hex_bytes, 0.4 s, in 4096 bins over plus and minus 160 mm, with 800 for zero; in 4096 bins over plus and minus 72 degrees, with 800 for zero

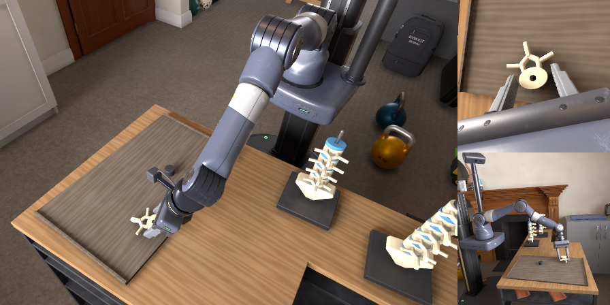R -119 684 394, -52 85 10, 18 0 98, 56. Base. Camera 716, 7 73 68, 100 -9 0

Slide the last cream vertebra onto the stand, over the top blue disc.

7FC7F87FC800800800F63800800800
